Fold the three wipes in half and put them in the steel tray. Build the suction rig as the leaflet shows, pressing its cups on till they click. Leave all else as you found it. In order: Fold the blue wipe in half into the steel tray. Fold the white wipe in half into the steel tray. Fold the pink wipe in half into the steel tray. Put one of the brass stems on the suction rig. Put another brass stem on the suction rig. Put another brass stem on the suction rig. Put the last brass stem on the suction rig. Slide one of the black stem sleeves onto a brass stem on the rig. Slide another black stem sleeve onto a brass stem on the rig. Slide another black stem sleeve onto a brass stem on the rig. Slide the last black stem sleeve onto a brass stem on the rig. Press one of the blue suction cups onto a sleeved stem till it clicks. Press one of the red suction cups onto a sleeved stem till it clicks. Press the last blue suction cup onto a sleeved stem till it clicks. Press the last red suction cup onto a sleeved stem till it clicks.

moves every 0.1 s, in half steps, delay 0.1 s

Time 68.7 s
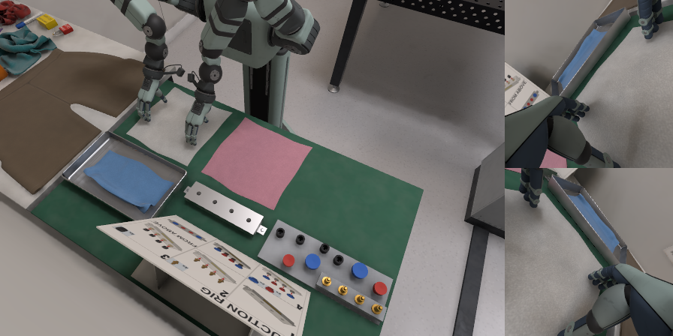C558 R412693433500600500450500413081t512490603i518588605m503588605r489589602e387601488 L452694410500600500550500587081t513510604i518411604m503411605r489411602e496585433

L503502499
R503502499 L503504499
R503502499 L502504501
R503504502 L503504502
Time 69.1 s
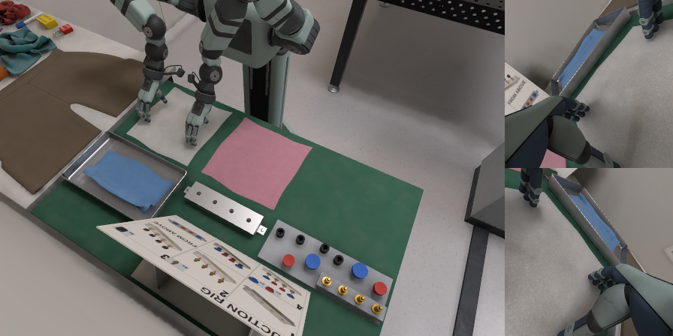C558 R412694433500600500450500413081t512490603i518588605m503588605r489589602e387602488 L453694410500600500550500587081t513510604i518411604m503411605r489411602e496585433

R503504502 L502504501
L502504501
R503502499 L502502501
R502502501 L502502501
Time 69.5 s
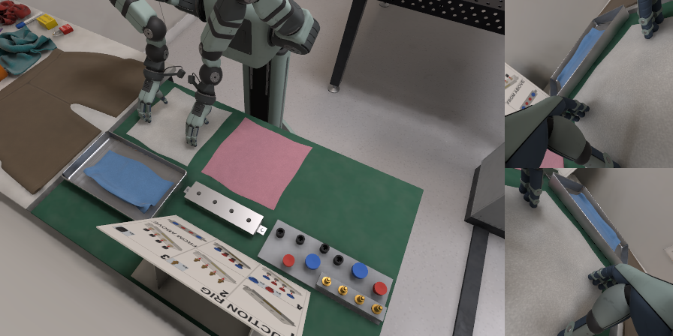C558 R412694433500600500450500413081t512490603i518588605m503588605r489589602e387602487 L453695410501600500550500587081t513510604i518411604m503411605r489411602e495586433

R502502501 L502502501
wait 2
Rt500505501i500496501m500499500r500499500 Lt500495501i500504501m501502500r500501500
Rt500509501i500492501m500495500r500495500 L503502499t500492501i500508501m501506500r500504500
Rt500511501i500489501m500492500r500492500 Lt500489501i500511501m500509500r500508500
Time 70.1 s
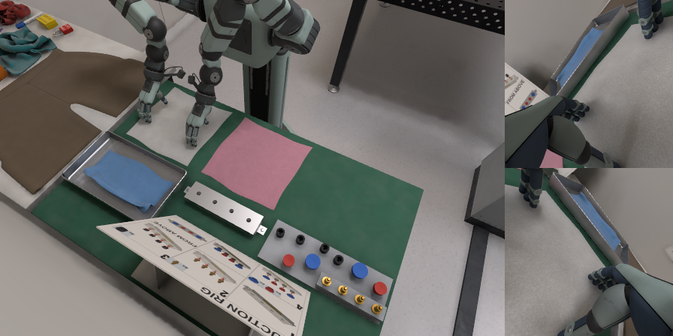C558 R412695433500600500450500413081t513491604i518587605m503588605r489589602e387603487 L452696410500600500550500587081t513509604i518412605m503411605r489411602e494586433

Rt500512500i500489500m500488500r500490500 L502502501502500501500t500487500i500511500m500512500r500510500
Rt500511500i500489500m500487500r500489500 Lt500487500i500512500m500513500r500511500
Rt500511500i500489500m500487501r500489500 Lt500487500i500512500m500513500r500511500
Rt500511500i500489500m500488500r500489500 L503504502t500498500i500512500m500513500r500511500
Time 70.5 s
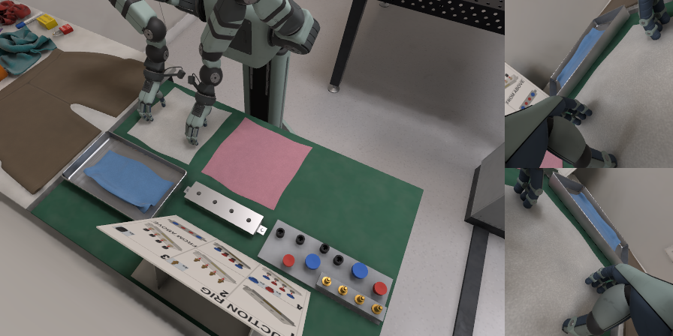C558 R412695433500600500450500413060t513505605i518574606m503581605r489578602e387603487 L452696410500600500550500587064t513499604i518425605m503419605r490422602e495586432

Rt500511500i500489500m500488500r500489500 L503504502i500512500m500512500r500511500
R503502502t500511500i500489500m500488500r500489500 Li500512500m500512500r500511500
Rt500510500i500489500m500488500r500488500 L505504503i500503500m500511500r500512500
R503502502502500501500t500510500i500493500m500488500r500488500 Li500499499m500511500r500512500
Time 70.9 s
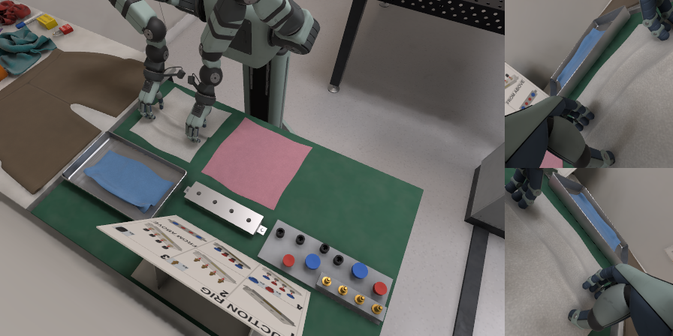C558 R411695432500600499450499413037t513517605i518563606m503570605r489565603e387603487 L452696410499600500550501587051t512497604i518433606m503434605r490435603e495586432

Rt500503500i500497499m500488500r500494500 Lm500511500r500506500
Rt500504500m500489500r500494500 L505502503t501482499i499511498m500501499r500499500
Rm500494499 Lt502466494i499520496m500505497r500498500
Rt501514496i499490498m500495498 Lt504454486i499527493m501509496r500499500
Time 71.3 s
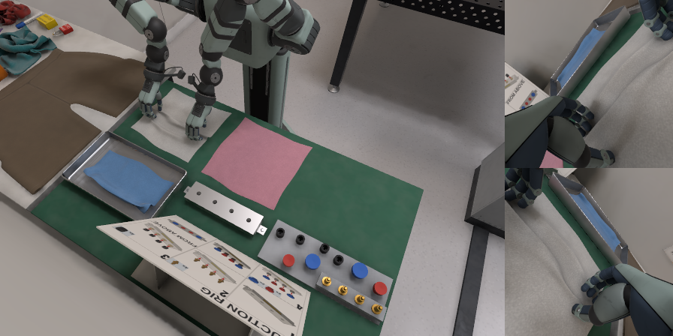C558 R412695432499600499450499413022t513524605i518558605m503560606r489555603e387602486 L452696410500600500550500587044t513495604i518434605m503443605r490444603e495586432

Rt503529487i499480494m500492496r500498499 L501504498t504458485i499522494m501511497r500504500
Rt505535480i499476491m500490495 L500502500t503476488i500516495m500512497r500507500
Rt503524486i500484494m500492497r500498500 Lt502484492i500516495m500510498r500510500
R502500501t503518490i499486495m500496499r500498500 Lt502482490i499517493m500509498r500509499
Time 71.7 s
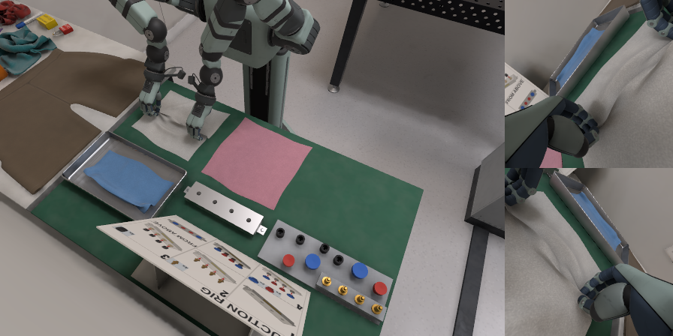C558 R412695433499600500450500413000t513538601i517550604m503552603r489551602e387603486 L452696410500600500550500587000t515462598i517453602m504453601r490446603e495586432

R502502501t502514493i499488496 Lt501482490i497516494m500507499r500508499
Rt501510495i498490497m500498500r500498500 Lt500485493i497514495m500505500r500507499
Rt501506498i499492498m500499500r500498500 L504504501t500496499i497507498m500502501r500506500
Rt501502500i499494499m500500501 Lt499515507i498488504m500488504r500492500
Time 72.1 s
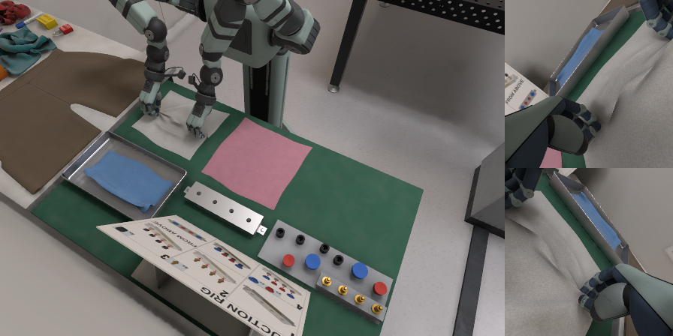C558 R412695433499600500450500413000t513539601i518550604m503551603r489549602e387603486 L453696410500600500550500587000t513457597i520459602m503461601r489456602e495586432

R502500501500500500500t501500501i499496499 L502500501t500516507i498486504
R502500501r500499500 Lt500515506i499485503
Rt501502500i500495499r500498500 Li498486503m500493502
Li498488502
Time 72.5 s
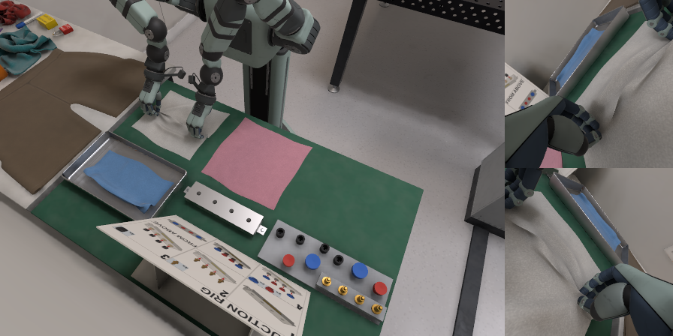C558 R412695433500600500450499413001t513537602i517549605m503551604r489548602e387603486 L452696411500600500550500587004t512469603i518452604m503451604r489449602e495586432

Rm500499500 Lt500505501m500497501
Lt500505501m500497501
Rt500501500i499497499
Rt500499500r500499500 Lt500505501i500493502
R502492501t500498500i500498499 L503494499i501494502
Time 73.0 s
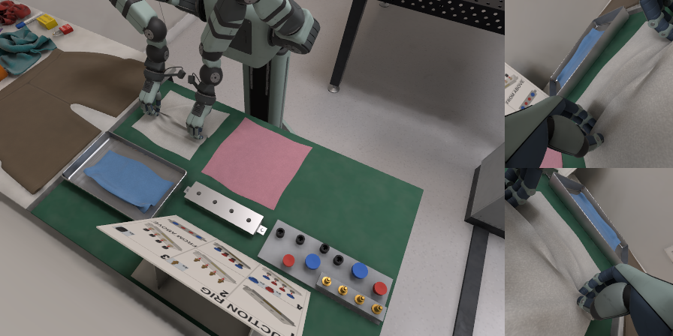C558 R412695433500600500450499413001t513537603i518549605m503551605r489546602e387603486 L452696411500600500550500587011t512472604i516447605m503448605r489448602e495586432

R502480501t500498501m500500501 L503482499
R503476499t500498501i500499500 L502478501t500501500i501499500m500500501
Rm500501500 Lt500498500i501506499m500501500
Li501507499
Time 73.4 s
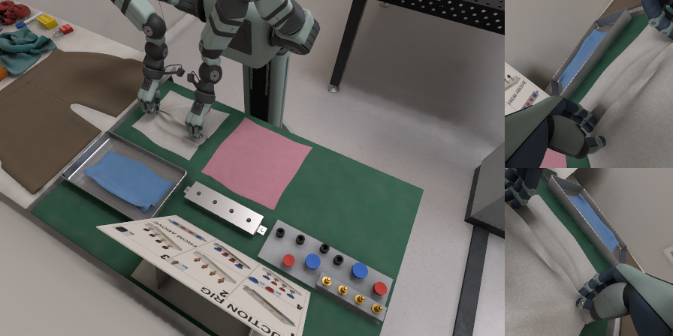C558 R412692432500600500450500413003t513534604i518548605m503551605r489545602e388601488 L452693410500600500550500587019t512476605i517441607m503447606r489448602e497584433

Lm500501499
Li500503499
Rt500499500
hold
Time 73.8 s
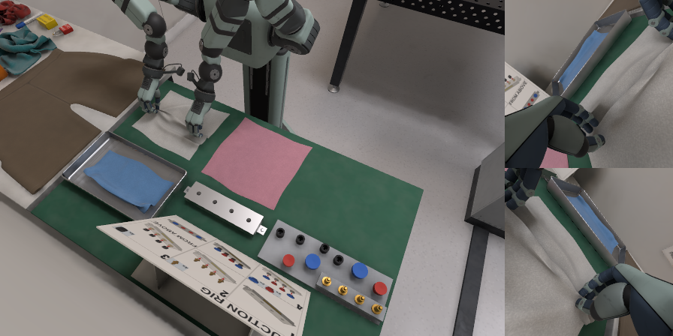C558 R412692432500600500450500413004t512534604i517548605m503552605r489545602e388600488 L452693410500600500550500587013t512474605i518449606m503448605r489448602e497584433

Ri500501500 Lt500502500i500497500m500498500r500498500
R502496504t500491502i500509502m500507502r500509502 L503498502t500505500i500494500m500495500r500494500
R504496505t500477502i500522502m500517502r500522502 L503496502497500501500t500508500i500491500m500491500r500491500
R506494506t500470500i500526500m500521500r500526501 L504494505t500511500i500489500m500489500r500489500
R505494508i500522499r500525498 L506494506t500512500i500488500m500489500r500489500
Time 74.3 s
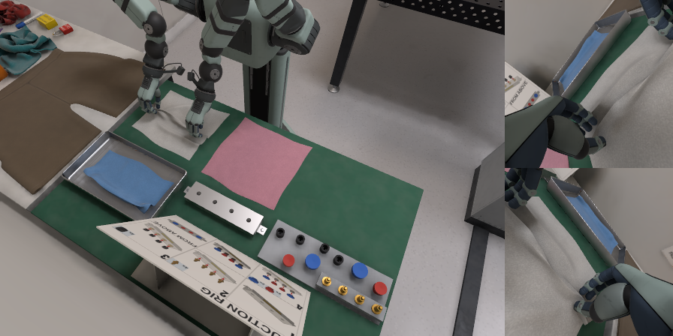C558 R412691433500600500450500413012t512529605i517552606m503555606r489549603e388600489 L452692411500600500550500587018t512476605i518445605m503445605r489445602e497584434

R505496508t500486498i500512498m500512498 L507494507499500502500t500512500i500488500m500489500r500488500
R505496508497500501500t500494499m500507500 L507496507t500512500i500489500m500489500r500488500
R506496506 L506498506497500501500t500511500i500489500m500489500r500489500
R506498506 L504498505i500493500
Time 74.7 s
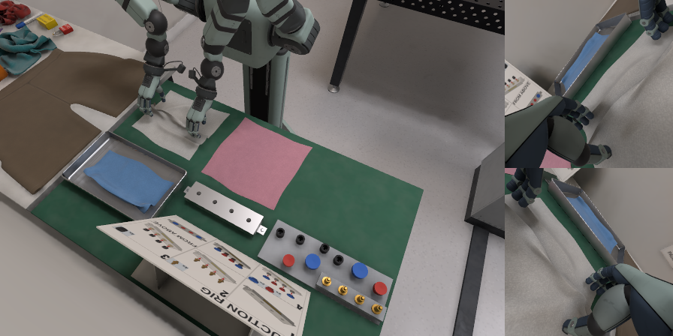C558 R413690434500600499450499413062t512502604i518577605m503576605r489577602e388599489 L453691412499600499550502587049t512491605i518430605m503430605r489429602e497583435

R504498505 L504498505
R504498505
R505500503 L505500503
R505502503
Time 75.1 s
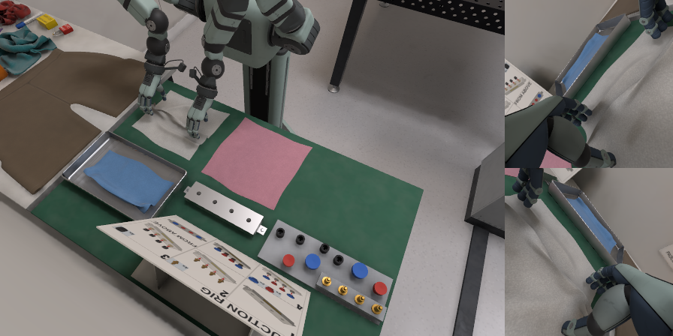C558 R413690435500600498450498413064t512501604i518577605m503578606r489578602e388599490 L454691412499600498550502587063t512498605i518423605m503423605r489422602e497583436

R505504503 L503504502
R504504505 L502506504
R503504502 L503506502e495508490
R503504502 L503504502e499510483
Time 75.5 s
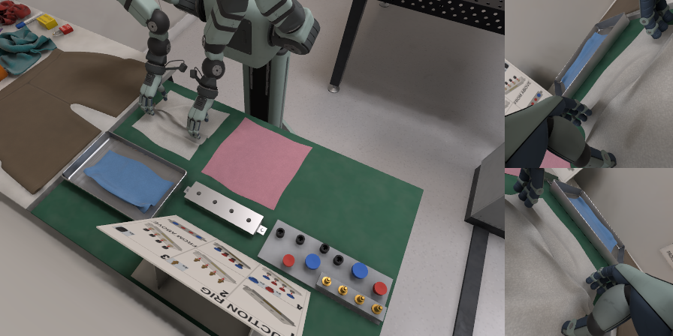C558 R413691436500600499450499413064t512501604i518577605m503578606r489578602e389599489 L454692413499600498550502587064t512499605i518423605m503423605r489422602e496583436

R503504502 L503504502e501510479
Le500510481
R503500499 L502500501
L502500501
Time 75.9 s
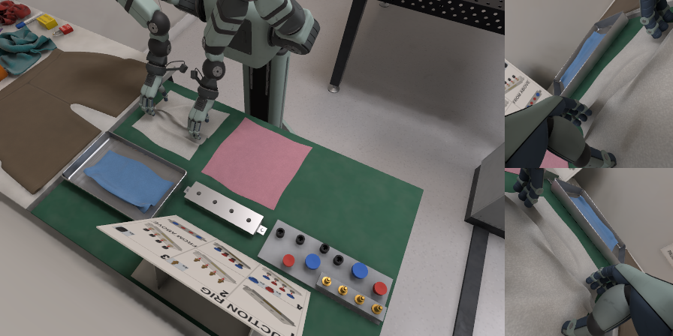C558 R414692436500600499450499413064t512501604i518577605m503578606r489578602e389599488 L454693413499600498550502587064t512499605i518423605m503423605r489422602e496585433

R502500501
hold
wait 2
R503502499 L502502501
R503506499 L502508501
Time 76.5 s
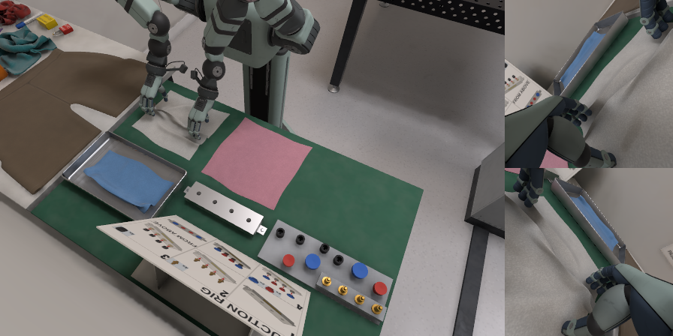C558 R413692436500600499450499413064t512501604i518577605m503578606r489578602e389599488 L454693413499600498550502587064t512499605i518423605m503423605r489422602e496585432

R502510501 L503510499
R502510501 L503510499
R503508502 L502508501
R503506502 L502506501
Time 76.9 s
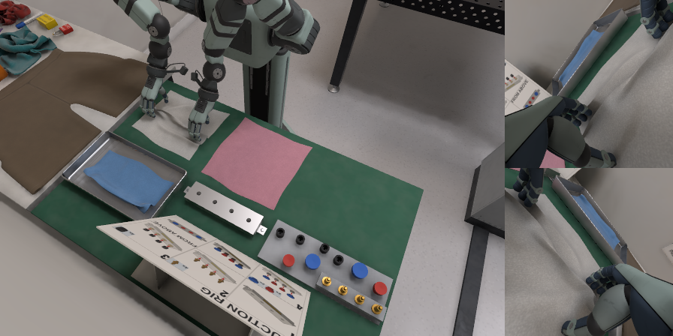C558 R413694436500600499450499413064t512501604i518577605m503578606r489578602e388601486 L454695413499600498550502587064t512499605i518423605m503423605r489422602e495586432

R502506501 L503506502t501500500
hold
L502506501
hold
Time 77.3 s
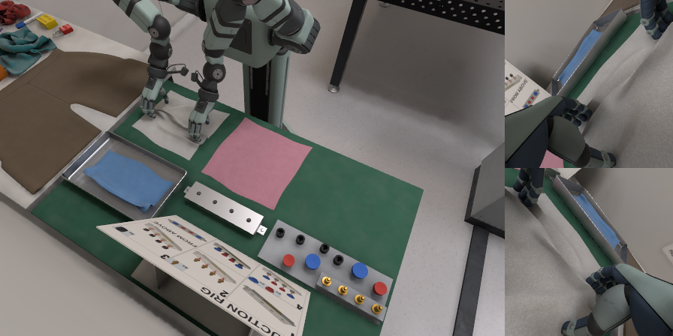C558 R413695436499600498450498413064t512501604i518577605m503578605r489578602e388601486 L454695413499600498550502587063t512499605i518423605m503423605r489422602e494587432

Rm501500500
L503504502
Lt502500500
R503504502
Rt500501501
hold
Rm501500501
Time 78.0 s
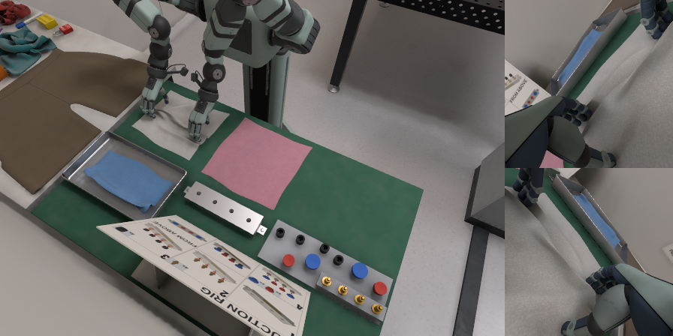C558 R413695436499600498450498413064t512501604i518577605m503578605r489578602e389601486 L454695413499600498550502587064t512499604i518423605m503423605r489422602e495587431

hold
Lt502500500
hold
Rt500502500i500497500m500499500r500497500 Lt502499500r500501500
Rt501515500i500490500m500495500r500494500 L502504501t501496500i500504500m500504500r500504500
R503504502t502531497i500482499m500490499 Lt500492500i500507500m500507500r500507500
Rt503544490i499476497m500485498r500495500 L502504501500500500500t500489500i500510500m500510500r500510500
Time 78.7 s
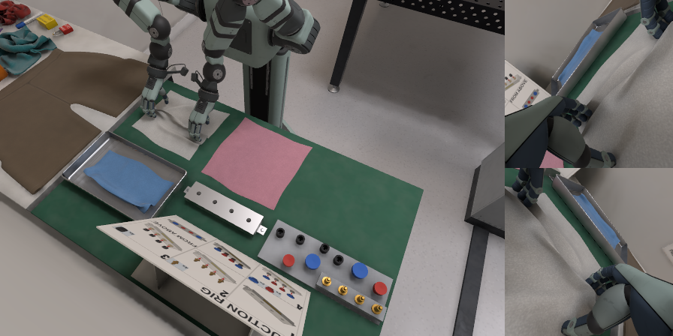C558 R413695436499600498450498413062t512501605i518574605m503578605r489575602e389601486 L454695413499600498550502587063t512499604i518423605m503423605r489423602e495587431

Rt504543488i499479496m500484498r500495500 Lt500486500i500511500m500511500r500511500
Rt504537484i500478494m500482497r500492500 Lt501486500i500512500m500512500r500512500
Ri500482494m500483497r500490500 Lt501498501i500512500m500512500r500512500
Rt501513494i500482494m501486498r500489500 Li500512500m500512500r500512500
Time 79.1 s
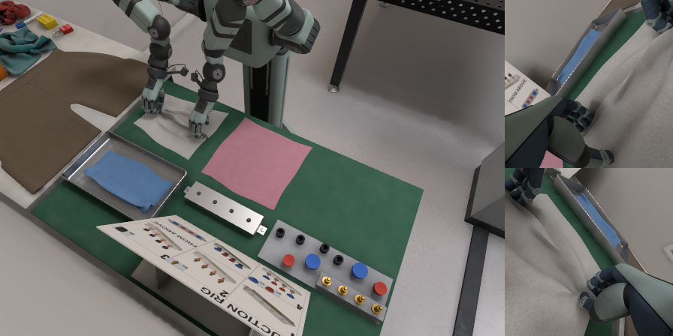C558 R414695436500600498450498413001t515542597i517553603m503557603r489567602e388602486 L454696413500600499550501587045t512494604i518438605m503436606r489437602e495587431

R503502502t501514493i499481493m501489498r500489500 Lt501497500i500501500m500502500r500504500
R502504504t501516491i499480492m501490497r500488500 Lt502478497i499507497m500502498r500502500
Ri499479491m500489497r500489500 Lt503461491i499515494m500505497r500501500
Rt501515491i499479492 Lt505453485i499521492m500510496
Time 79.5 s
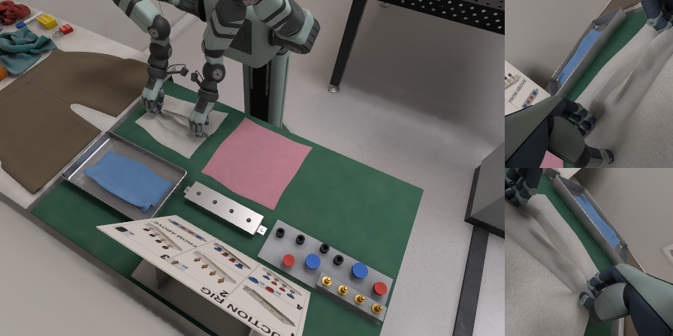C558 R413695436499600498450498413000t516541598i518552604m504552604r489553602e388601486 L454696414500600499550501587035t512492604i517446604m503443605r489445602e495587431

Rt500513493i498481493m500490497r500495500 Lt504461484i500518493m500512496r500504500
R502506504t499511495i498483494m500491498r500497500 Lt503477488i500515494m501511497r500507500
Rt498507497i496486495m500493498r500497500 Li499517493m501509498r500508500
R504504505t497503500i496489497m500495499 L502502501t503479489m501509498r500507500
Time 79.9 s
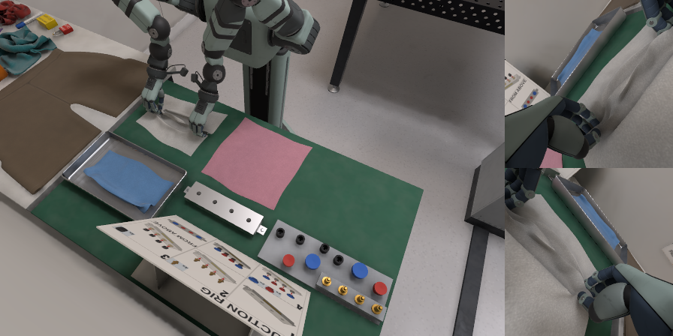C558 R413695435499600497450497413000t517540599i521550605m503550604r489547602e388601486 L454696413499600498550502587000t513465600i519454603m504452602r489450602e494587431

Rt497499501i497491497m501496499r500498500 L502504501t504480490i499519492m500508498r500506500
R501506506t497496503i499492498m501497500r500498500 Lt503484493i500517494m500507499r500505500
R501506506t497495503i499493498m501498500 Lt503489496i500514496m500506499r500504500
Rt497494503i499495499 Lt502494499i501511498m500504500r500504500
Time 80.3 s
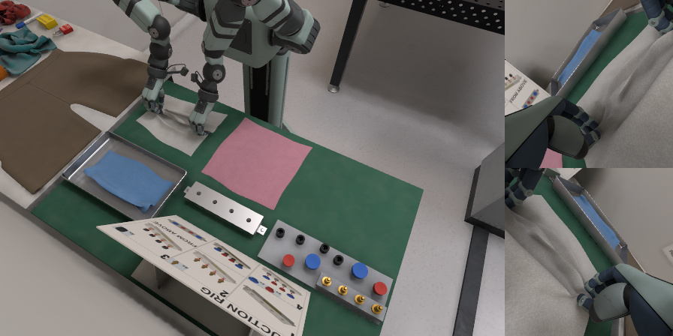C558 R414695436499600498450498413000t516537601i518550606m503549605r489544602e388601486 L454696413499600498550503587000t511467601i515454604m504455604r489457603e494587432

Rm500499500r500499500 Lt503496500i502509498r500504499
Rt498497501 Lt502499501i500507499
Rt498497501i500498499r500499500 L501508506503500499500t501500501i499505499m499502500r501503499
Lt501501501
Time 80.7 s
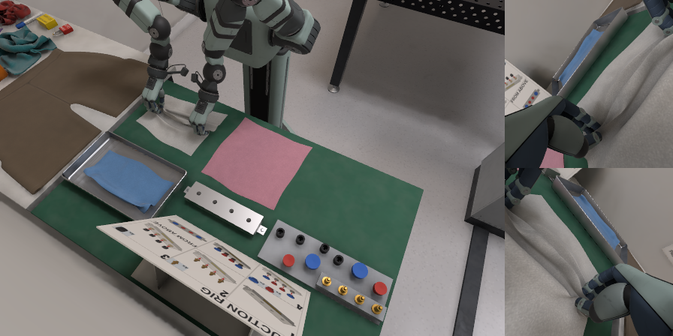C558 R414695435499600498450498413003t514533603i517548605m503548605r489543602e388601486 L454696412499600497550503587000t512469603i518457606m504456604r489460602e494587432

Rt499497501
Ri500498500 Lm500501500
Rt499498501i500497500m500499500 Li500503499
R501504506t500506498i500493498m500497499 L503506507i500501499m500499500r500498500
R501502506t501515494i499488495m500494498 L503504507t501498501i501498500m500497501r500494500
Rt501518492i499486494m500493497r500499500 Li501493501m500496501r500493500
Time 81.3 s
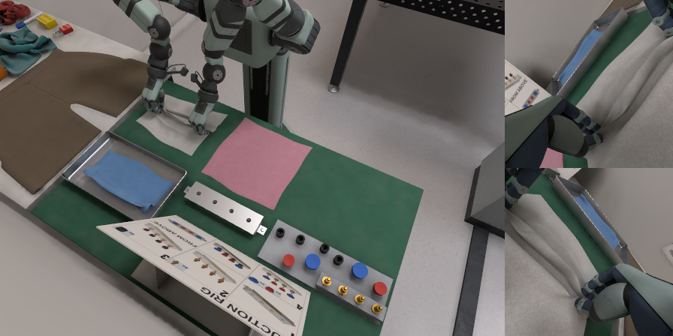C558 R414695435499600498450498413002t514533603i518548606m503548605r489543602e389601486 L454696413499600498550502587001t512471603i517458606m503457605r490461602e495587431

Rt501515493i499488495 Li500495500r500493500
Rt500514494m501494498 Li500494499m500496500
Rt500513495i499489496 Lt501499500
Rt500511495i499490496m501495498 Li500494497
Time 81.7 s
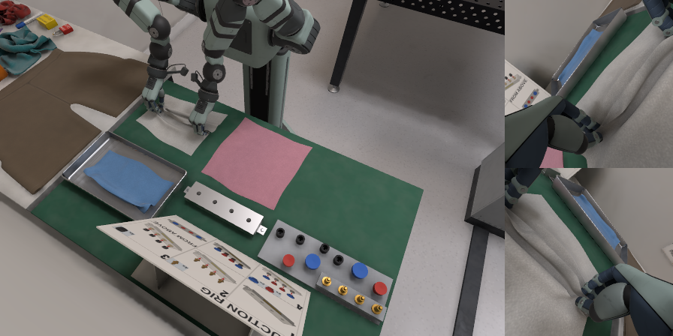C558 R414695436499600498450498413000t515534603i518547605m503547605r489542602e388601486 L454695413499600498550502587002t512469604i517455606m503454605r490453602e495587431

Rt500510496r500499500 Lt502499500i501495498m500500501
Rt499508497i499492497m500496498 Li500498500r500501500
Rt499507498m500496499 Lt502493498i500504500m500502499r500504500
Rt499506498i499493498 L502504501t503484494i499510499m500504498
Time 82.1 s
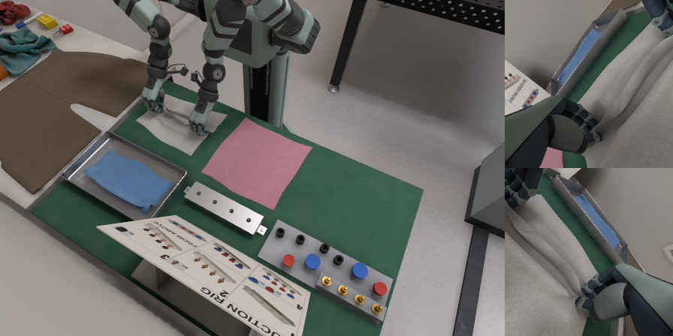C558 R414695436499600498450498413000t515534603i518547605m504547605r489541602e388601486 L454696413499600498550502587005t512468604i518449604m503452605r490453602e495587431

R502498504m500497499 L502500501t504475488i499515495m501506496
R502492504t499505499 L500492500t503480490i499511496m501505497
R501484503t499504499i499494498 L502484501t503483493i500509497m500504499
R503476502502500501500t499503499i499495498 L503476502t502486494i500507497m500503499
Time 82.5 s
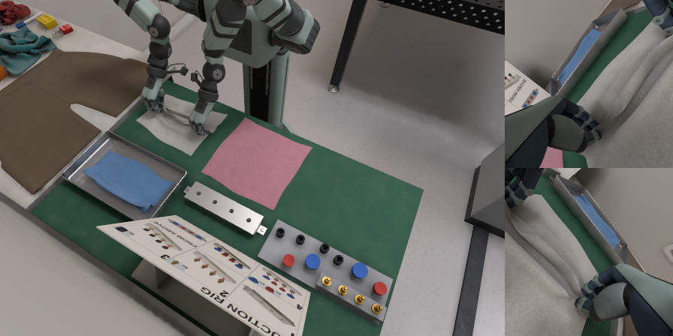C558 R413694436500600499450499413001t514533603i518546606m504547605r489541602e389601486 L454695413500600499550501587000t512465603i517453604m504454604r490456602e495586432

R503472502t499502500i500496499r500499500 L503472502t502488495i500507498
R504472501t499501500i500497499m500499500 L504474501501500498500t501490496i499505498m500503499r500501500
R503474499t499501500 L503474499t501492498i499504499m500502500
R501476498503500499500 L500474500502500501500t501494498i500504499m500501500
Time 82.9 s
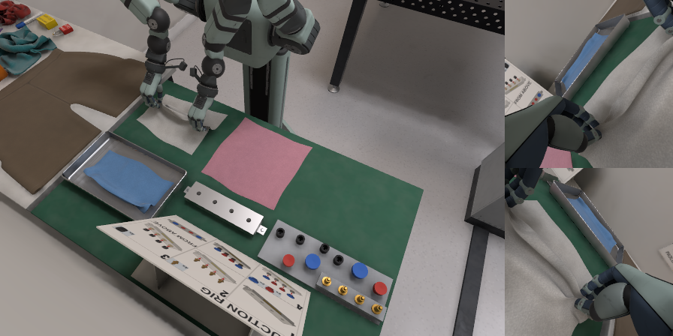C558 R414689436499600499450499413001t513532604i518545606m504546605r489540602e390597490 L454690413500600499550501587000t512465603i518453605m504454604r490456602e499583433

R502478501t499501500 L502476501502500501500t501495498i500503499r500501500
R502480501 L502480501t501496499
R502484501t500501500r500499500 L503486499t500497500i500502500r500501500
R503488499m500499500 L503490499t500498500i500501500
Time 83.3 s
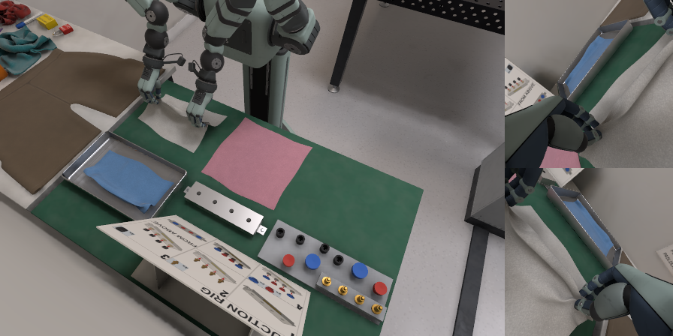C558 R414684436500600501450500413001t513531605i518545605m504546605r489540602e390594493 L454685413500600500550500587000t513466604i518453605m503454605r490457602e504580434

Lt500499500
R502498501 L502498501t500498499m500501500r500501500
Lt500499499
Lr500501500
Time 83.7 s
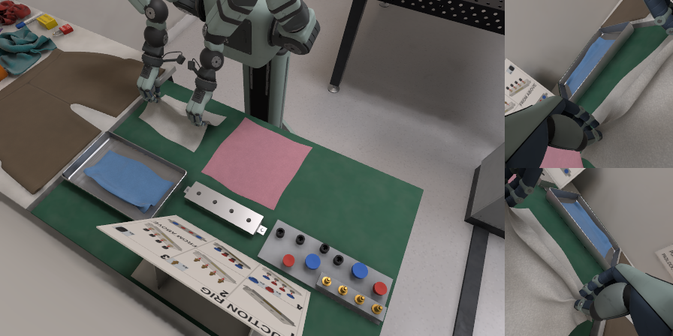C558 R414683436500600501450500413001t513531605i518545605m504545605r489539602e390593494 L454684413500600500550500587001t512466604i518452605m503454605r490458602e505579434

Lt500499500
hold
R503498499 L503498502
R503490499 L503488502
R502480501 L502478501
R502468501 L503468499500500500500
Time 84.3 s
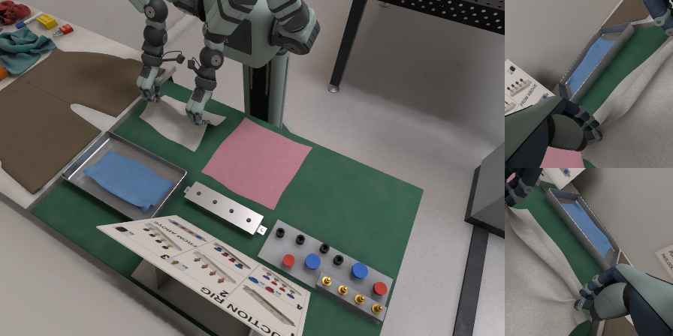C558 R413682436500600501450500413001t513531605i518545605m504545605r489539602e391593495 L454682413500600500550500587001t512467605i518453605m503454605r490458602e506579434

R502460501 L503460499
R501458498 L501458498
R501460496e500494522 L499460497
R499466494 L498464496
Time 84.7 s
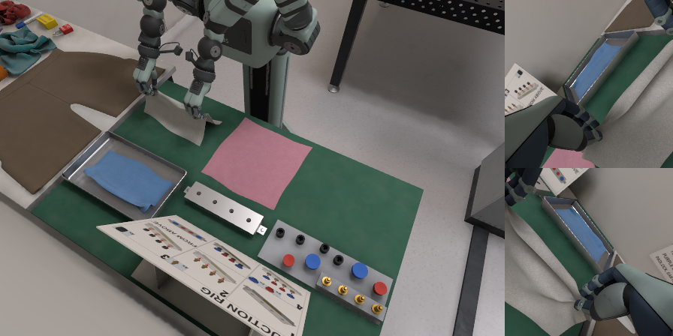C558 R413673436500600500450500413001t513531605i518545605m504545605r489539602e392590500 L454674413500600500550500587001t512467605i518453605m503454605r490458602e512575436

R498468496 L498466496
R499470494i500499500 L499470497e518496495
R499474494 L499474494e514500485
R496478488 L496478488e511506479
